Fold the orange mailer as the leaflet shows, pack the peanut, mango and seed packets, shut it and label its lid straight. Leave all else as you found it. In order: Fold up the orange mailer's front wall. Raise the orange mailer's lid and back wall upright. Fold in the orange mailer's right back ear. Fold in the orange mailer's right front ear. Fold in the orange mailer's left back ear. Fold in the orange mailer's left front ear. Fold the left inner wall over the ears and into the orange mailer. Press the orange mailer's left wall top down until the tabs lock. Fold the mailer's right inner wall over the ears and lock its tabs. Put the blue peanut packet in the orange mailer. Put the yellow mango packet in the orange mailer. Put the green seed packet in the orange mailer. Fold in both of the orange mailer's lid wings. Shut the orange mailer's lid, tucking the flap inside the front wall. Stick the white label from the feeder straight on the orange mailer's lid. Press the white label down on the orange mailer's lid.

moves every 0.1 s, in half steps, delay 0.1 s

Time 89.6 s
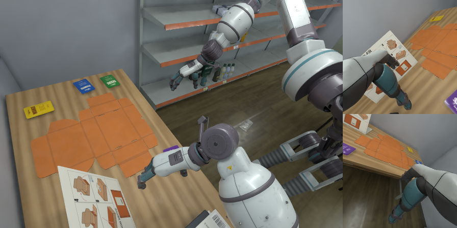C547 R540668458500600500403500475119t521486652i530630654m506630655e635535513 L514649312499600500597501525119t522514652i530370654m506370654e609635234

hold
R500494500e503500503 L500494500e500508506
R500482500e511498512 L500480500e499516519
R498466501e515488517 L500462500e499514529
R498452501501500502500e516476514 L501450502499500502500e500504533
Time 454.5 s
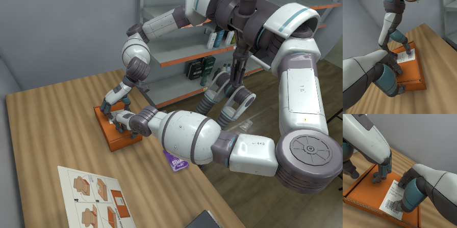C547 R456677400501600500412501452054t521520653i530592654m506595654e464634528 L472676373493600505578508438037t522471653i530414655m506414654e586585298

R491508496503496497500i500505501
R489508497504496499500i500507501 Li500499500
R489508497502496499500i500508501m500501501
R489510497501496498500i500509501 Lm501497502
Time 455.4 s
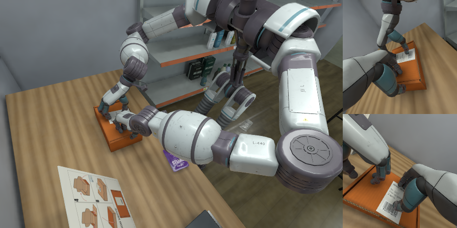C547 R454677399501600500414501448055t521520653i530594655m506596654e463633528 L472676373493600504578508438037t522471653i530413655m506414654e586585298

R496490501t500496500i500515500m500506500 L504490499t500506500i499493500m500489502
R498470507t500494500i500516500m500506500 L512466499t500509501i500491500m500485502
R505452526i500503499m500504500 L536446497t500510501i500491500m500487500
R513450550i500495500e493466543 L567440495t500507500m500496499e563462482
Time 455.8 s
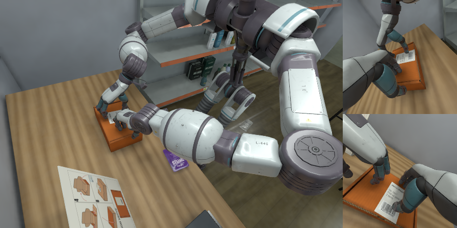C547 R453673400502600501414502449070t521515653i530610655m506602654e463632528 L474672372494600504578507438055t521478653i530405655m506401656e588584297

R520450569i500493500e495460561 L587440494m500501499e582462481
R520448576e499458568 L589438493m500503499e591464485
R518450576e504456571 L589440491e594468488
R517450574 L580446492
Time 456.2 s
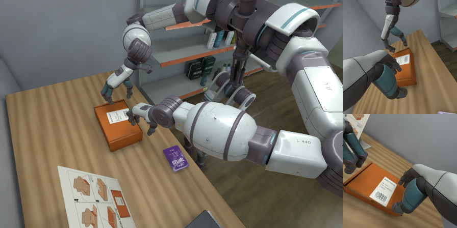C547 R457661414501600500414501448069t521514653i530603655m506603654e462624540 L492659371494600504578507438062t521483653i530401655m506400655e604576293

R517448574502498499500 L550466495
R519454572 L520490499
R510472545
R500492516
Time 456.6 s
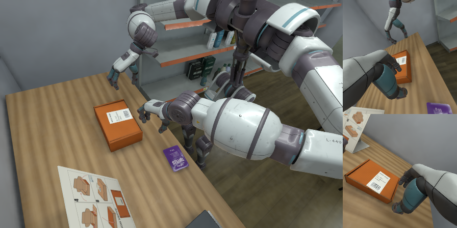C547 R461651429501600501415501448069t521514653i530603655m506603654e464614555 L501652370494600504578507438062t521483653i530401655m506400655e617572292

R498502501
hold
hold
hold
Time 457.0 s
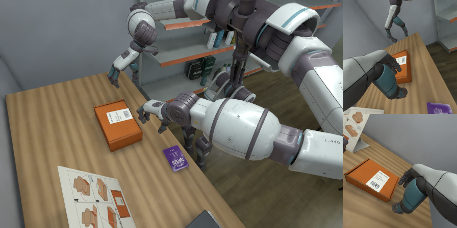C547 R461650430501600501415502448069t521514653i530603655m506603654e464612557 L501653369495600504578507438062t521483653i530401655m506400655e617572292

L501500502
hold
hold
hold
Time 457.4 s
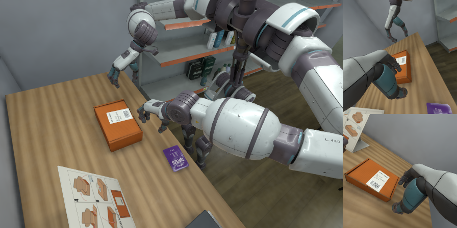C547 R461650430501600501415502448069t521514653i530603655m506603654e464612557 L501653370495600504578507438062t521483653i530401655m506400655e617572292

hold
R500500500
hold
hold
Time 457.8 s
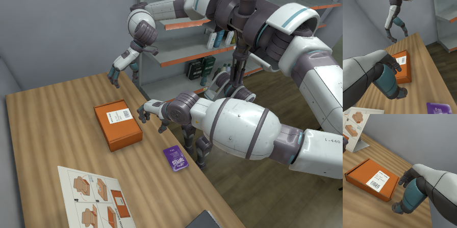C547 R461650430501600501415502448069t521514653i530603655m506603654e464612557 L501653370495600504578507438062t521483653i530401655m506400655e617572292

hold
hold
hold
hold
